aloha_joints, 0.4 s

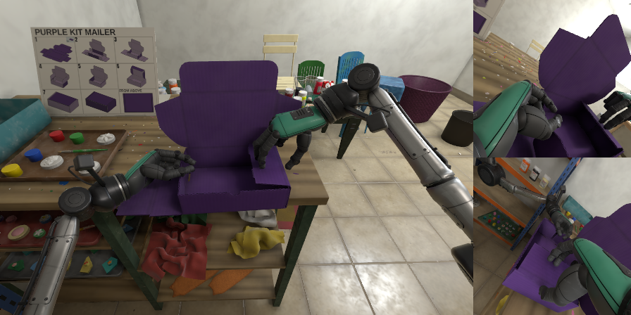R joints 67 29 -31 82 93 -92 -55, 562 -102 887, -2 22 -98, -4 98 22, 47, tips 15 16 124, 24 78 126, 6 77 125, -10 40 66, -21 39 59. L joints 22 13 1 102 80 -53 18, 580 94 860, 6 -98 -19, -99 -4 -11, 0, tips 20 -39 122, 17 -61 125, 7 -43 72, -10 -40 65, -21 -39 58. Torso joints 156. Base. Head -2 26. Camera 196 -3 1205, 77 -2 -64, -3 -100 1
[0.389, 0.224, 0.018, 1.777, 1.401, -0.931, 0.319, 0.00, 0.020, -0.039, 0.122, 0.017, -0.061, 0.125, 0.007, -0.043, 0.072, -0.010, -0.040, 0.065, -0.021, -0.039, 0.058, 1.163, 0.513, -0.541, 1.425, 1.623, -1.610, -0.968, 0.49, 0.015, 0.016, 0.124, 0.024, 0.078, 0.126, 0.006, 0.077, 0.125, -0.010, 0.040, 0.066, -0.021, 0.039, 0.059, 0.156, 0.000, 0.000, 0.000, -0.028, 0.449]

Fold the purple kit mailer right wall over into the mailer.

[0.384, 0.218, 0.017, 1.760, 1.403, -0.931, 0.311, 0.09, 0.015, -0.031, 0.124, 0.016, -0.065, 0.125, 0.006, -0.043, 0.072, -0.010, -0.040, 0.065, -0.021, -0.040, 0.058, 1.207, 0.504, -0.654, 1.434, 1.485, -1.636, -0.932, 0.49, 0.015, 0.016, 0.124, 0.024, 0.078, 0.125, 0.006, 0.078, 0.126, -0.011, 0.040, 0.066, -0.021, 0.039, 0.059, 0.155, 0.000, 0.000, 0.000, -0.028, 0.449]
